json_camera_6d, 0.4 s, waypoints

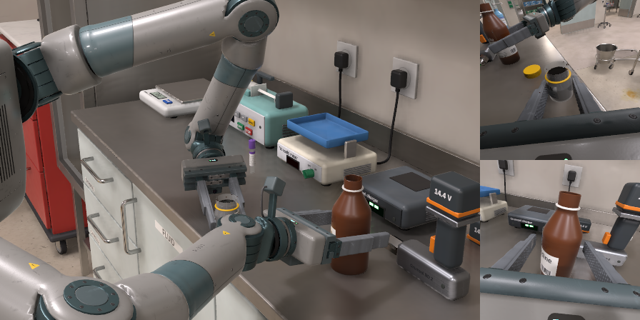R 203 116 1173, 80 -3 59, 58 29 -77, 100. L -24 117 1318, 22 65 -73, -97 10 -21, 49. Camera 613, -2 -93 -37
{"right": {"position": [0.203, 0.116, 1.173], "rotation": [0.149, -0.957, -0.247, 0.576, 0.287, -0.765], "gripper": 0.100}, "left": {"position": [-0.024, 0.117, 1.318], "rotation": [0.065, -0.756, -0.652, -0.974, 0.096, -0.208], "gripper": 0.049}}

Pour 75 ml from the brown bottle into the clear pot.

{"right": {"position": [0.172, 0.114, 1.148], "rotation": [0.150, -0.957, -0.246, 0.576, 0.287, -0.765], "gripper": 0.092}, "left": {"position": [-0.024, 0.117, 1.317], "rotation": [0.064, -0.756, -0.652, -0.974, 0.096, -0.207], "gripper": 0.040}}
